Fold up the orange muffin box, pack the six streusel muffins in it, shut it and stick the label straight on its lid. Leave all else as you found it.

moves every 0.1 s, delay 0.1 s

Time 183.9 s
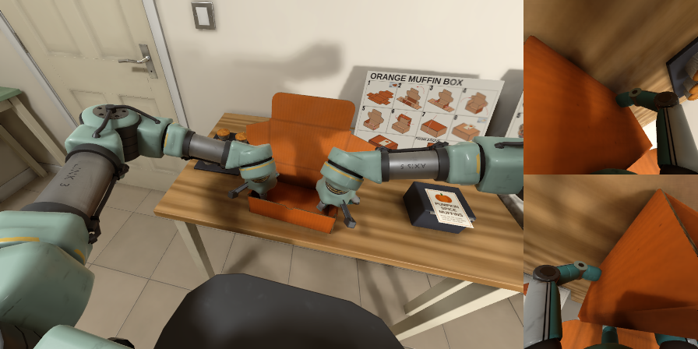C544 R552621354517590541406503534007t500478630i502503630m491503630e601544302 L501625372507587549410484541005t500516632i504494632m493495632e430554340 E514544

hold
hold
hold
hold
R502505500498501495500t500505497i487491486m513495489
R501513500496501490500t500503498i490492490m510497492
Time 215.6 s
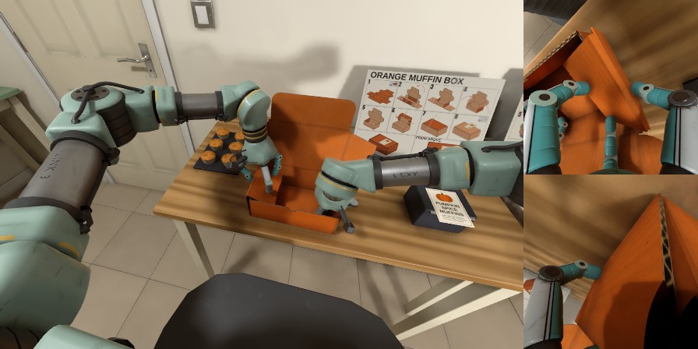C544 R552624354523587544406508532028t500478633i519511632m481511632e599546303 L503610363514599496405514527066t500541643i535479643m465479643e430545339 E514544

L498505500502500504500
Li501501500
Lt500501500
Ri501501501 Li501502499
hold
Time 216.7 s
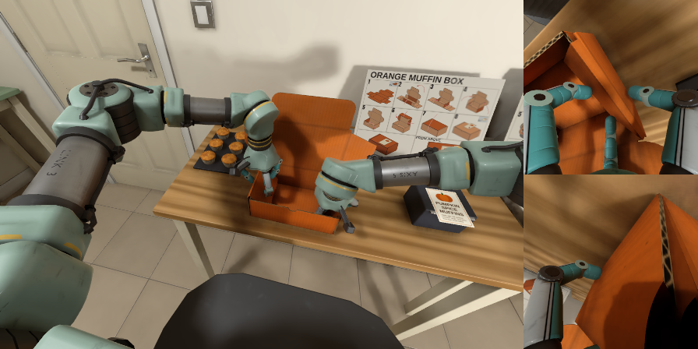C544 R552624353522587544406508532028t500478633i519511633m481511632e599546303 L502615364507600507404504528052t500534636i530482635m471484634e432544339 E514544

L500510503513500499500t500499498i495504499m504502499
Rt500503498 L500509503513500499500t500497497m504503500
L500508504513500499500t500496498i496503500m504502500
L500507503513500499500t500496499i496503500m504502500
L501506504513500499500t500497500i496503500m504502500
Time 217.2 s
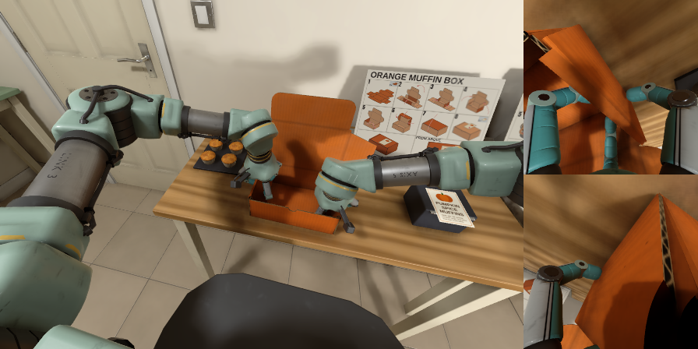C544 R552624353522587544406508532028t500478632i519511633m481511632e599546303 L502619366508597524404501528041t500531633i523486633m477487633e430546339 E514544

L501505503513500499500t500497500i496503500m504502500
L501503503513500499500t500494500i496503500m504503500
L501502502513500499500i496503500m504503500
L500500502510500499500t500495500i496503500m504503500
L501499502507500499500t500501500i496503500m505502500
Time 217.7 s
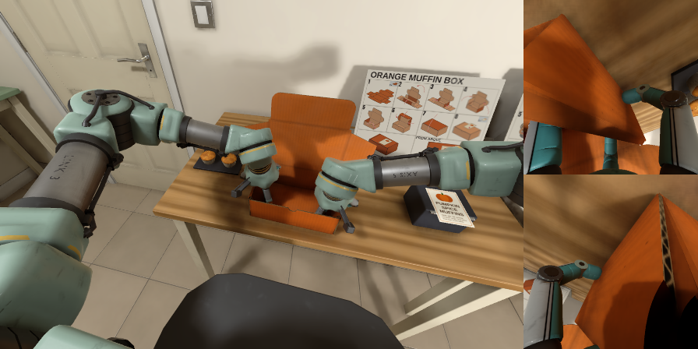C544 R552624353522587544406508532028t500478632i519511633m481511632e599546303 L502620368509592539404497528029t500525633i519489633m482490633e430547339 E514544

Li495503500m505502500
L500498501i495504500m505502500
Ri502500501 L499498500i495504499m504503500
L498497500i495504499m504503500
L499497500i495504499m504503500
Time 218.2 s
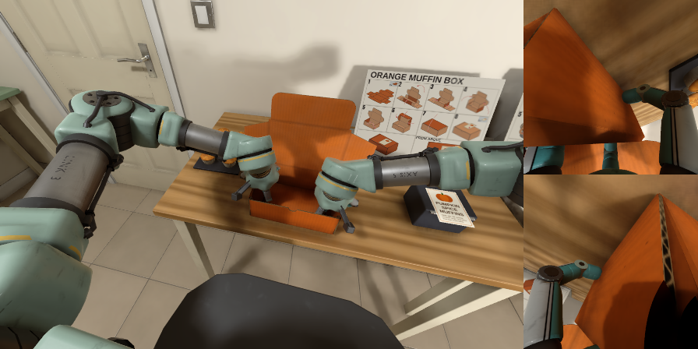C544 R552624353522587544406508532028t500478632i519511633m481511632e599546303 L502620368510589545404497527020t500526633i512492634m489494633e430547339 E514544

L499497500i495504499m505503500
L499497500i495504500m501500500
Rt500504499 Li495504499
Lt500494499i496503497m505503497
Lt500487494i488507488m514508489
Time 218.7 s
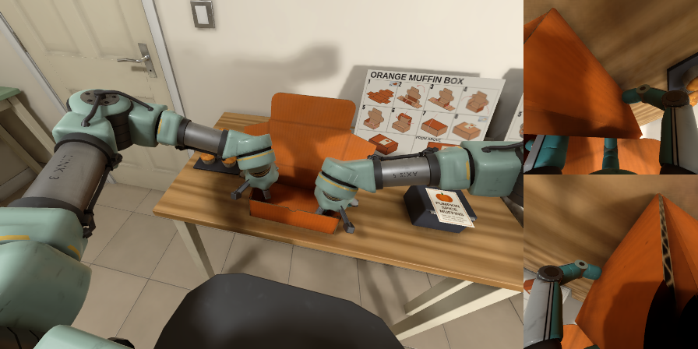C544 R552624354522587544406508532028t500478633i519511633m481511632e599546303 L502619368510589545404497527013t500526633i507496634m492495633e429547339 E514544

Lt500481490i482511480m521512481
Lt500482489i480511479m521511479
Rt500503498 Lt500483490i479510480m521511480
hold
Ri501501501
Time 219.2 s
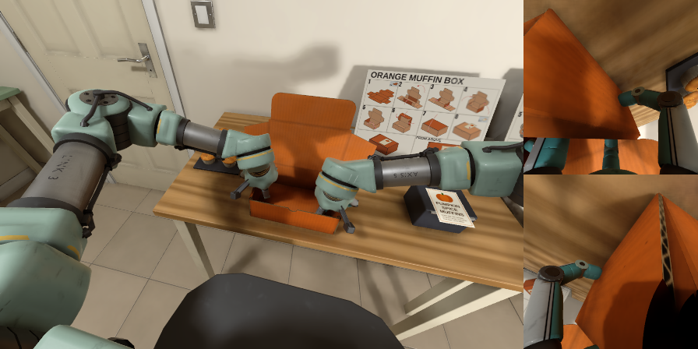C544 R552623353522587544406508532028t500478633i519511633m481511632e599546303 L502619369510589545404497527004t500519632i506498632m495498631e429547339 E514544

L501500499501500502500t500487492i483509485m517509485
L500501499504500505500t500489494i485507488m515507488
L500503498507500508500t500491495i487506490m512506490
L500505497509501510500t500492496i489505492m511505492
L500507497508501509500t500493496i490504493m510505493e523493503
L499511498t500493496i491504494m509504494
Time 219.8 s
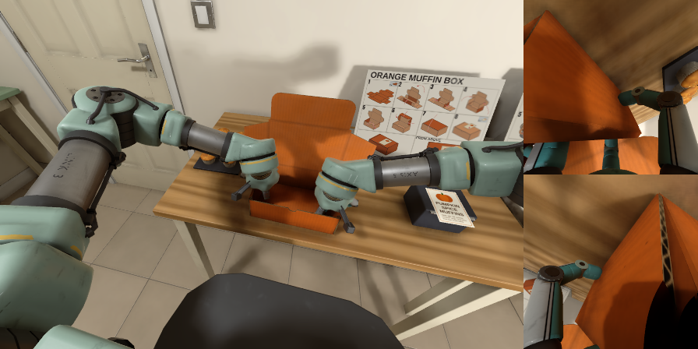C544 R552624354522587544406508532028t500478633i519511633m481511632e599546303 L502619369505587550404490527005t500520633i506498632m495498632e433545340 E514544

L499514498t500493496i492504494
L499517498t500494497i492503495m508503495
L499518499i493503495
Ri502500500 L499518499
L499519499m507503495
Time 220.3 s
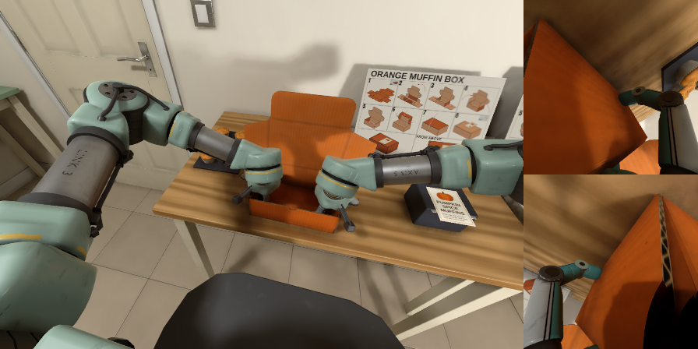C544 R552622354522587544406508532028t500478633i519511633m481511632e599545303 L502621369501584554405484527005t500520632i505498632m495498632e437544341 E514544

L499521499
L499521499t500494498
Ri501500501 Lm507503496
Rt500502498 L499519500i494503496
hold
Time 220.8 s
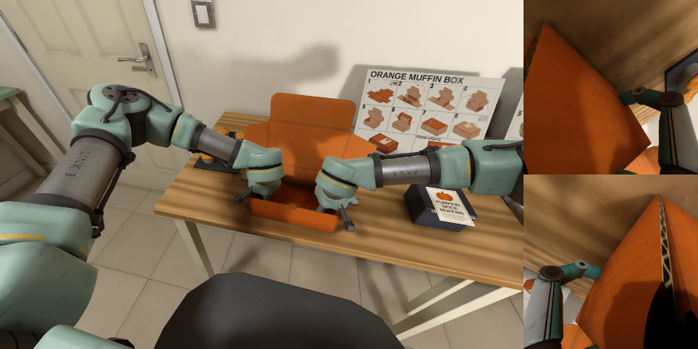C544 R552623354523587544406508532028t500478633i519511632m481511632e599545304 L502623369500586551405483528006t500521632i505498632m494498632e437545341 E514544

hold
R500507499504500499500t500498498i505502500m496502500 L498511500502500499500t500495498i495502497m506502497
R500504498502500500500t500495499i508504501m495503500 L498504500501500500500t500498499i498501499m502501499
R500499498502499500500t500495499i509504500 L498498501500500498500t500501500i501500500m499500500
R501494498503499500500t500496500i508504501 L498493501501500496500t500502500i502499500m498499500
